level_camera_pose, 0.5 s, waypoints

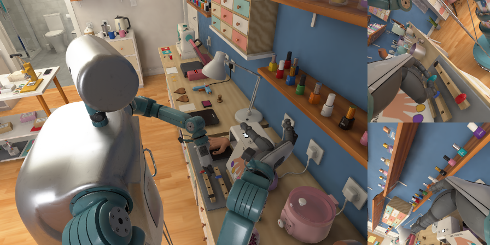R 185 380 484, -7 -14 99, 99 9 9, 96, tips 15 -12 123, 21 106 124, 4 106 125. L 45 778 683, 23 97 3, -18 1 98, 3, tips 18 -34 106, 18 -58 108, 7 -45 64. Base. Camera 863, -5 59 81, 100 9 0
R546595371493486599599509509096t500500500i500500500m500500500 L511694421523597503482501598003t500500500i500500500m500500500 B500500500

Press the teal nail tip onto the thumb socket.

L517691446524597506481499598000t500496498i500504498
